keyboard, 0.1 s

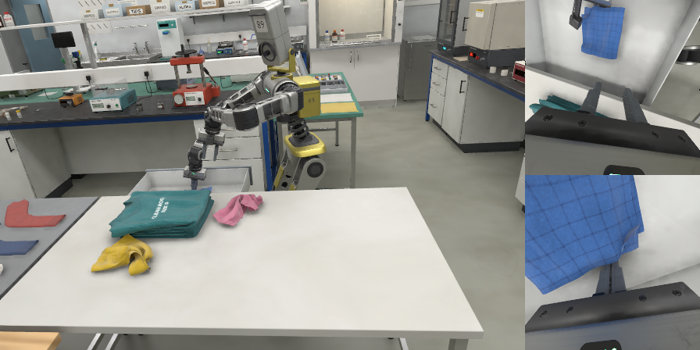R -441 892 1795, -22 98 2, -97 -22 9, 1. L -296 640 1605, -25 97 1, 96 25 -9, 39. Base. Camera 1571, -4 42 91, 100 8 0

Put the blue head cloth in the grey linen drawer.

R> a4 j1 x1
